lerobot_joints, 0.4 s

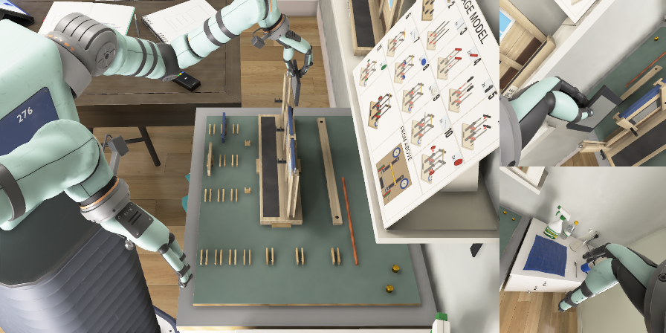R joints 120 55 -88 117 -124 91 -117, 430 -54 454, 0 0 -100, 100 0 0, 81, tips 13 -10 103, 18 89 104, 3 90 105. L joints -5 45 50 108 83 -114 46, 306 613 276, 4 -6 -100, -85 -52 0, 3, tips 13 -33 104, 17 -48 105, 4 -48 106. Torso joints 340. Base. Camera 746 -316 1106, -34 56 -76, 85 53 0
{"right_j1.pos": 120.3, "right_j2.pos": 54.7, "right_j3.pos": -88.3, "right_j4.pos": 117.2, "right_j5.pos": -124.2, "right_j6.pos": 91.4, "right_j7.pos": -116.7, "right_grip.pos": 100, "right_thumb_x.pos": 12.6, "right_thumb_y.pos": -10.3, "right_thumb_z.pos": 103.3, "right_index_x.pos": 17.8, "right_index_y.pos": 89.0, "right_index_z.pos": 104.3, "right_middle_x.pos": 3.4, "right_middle_y.pos": 89.6, "right_middle_z.pos": 105.3, "left_j1.pos": -5.4, "left_j2.pos": 44.7, "left_j3.pos": 50.0, "left_j4.pos": 108.5, "left_j5.pos": 82.8, "left_j6.pos": -114.0, "left_j7.pos": 46.0, "left_grip.pos": 3, "left_thumb_x.pos": 13.3, "left_thumb_y.pos": -32.5, "left_thumb_z.pos": 104.3, "left_index_x.pos": 17.4, "left_index_y.pos": -47.9, "left_index_z.pos": 105.4, "left_middle_x.pos": 4.0, "left_middle_y.pos": -47.6, "left_middle_z.pos": 105.6, "t1.pos": 339.6, "forward.pos": 0.0, "left.pos": 0.0, "turn_left.pos": 0.0}

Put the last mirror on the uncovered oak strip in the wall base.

{"right_j1.pos": 120.3, "right_j2.pos": 54.8, "right_j3.pos": -88.4, "right_j4.pos": 117.1, "right_j5.pos": -124.2, "right_j6.pos": 91.3, "right_j7.pos": -116.8, "right_grip.pos": 100, "right_thumb_x.pos": 12.6, "right_thumb_y.pos": -10.3, "right_thumb_z.pos": 103.3, "right_index_x.pos": 17.8, "right_index_y.pos": 89.0, "right_index_z.pos": 104.3, "right_middle_x.pos": 3.4, "right_middle_y.pos": 89.6, "right_middle_z.pos": 105.3, "left_j1.pos": -8.4, "left_j2.pos": 45.3, "left_j3.pos": 55.9, "left_j4.pos": 105.4, "left_j5.pos": 85.9, "left_j6.pos": -113.8, "left_j7.pos": 40.4, "left_grip.pos": 0, "left_thumb_x.pos": 14.0, "left_thumb_y.pos": -46.4, "left_thumb_z.pos": 99.4, "left_index_x.pos": 16.7, "left_index_y.pos": -40.2, "left_index_z.pos": 102.3, "left_middle_x.pos": 4.1, "left_middle_y.pos": -42.2, "left_middle_z.pos": 103.3, "t1.pos": 339.2, "forward.pos": 0.1, "left.pos": -0.1, "turn_left.pos": 0.0}
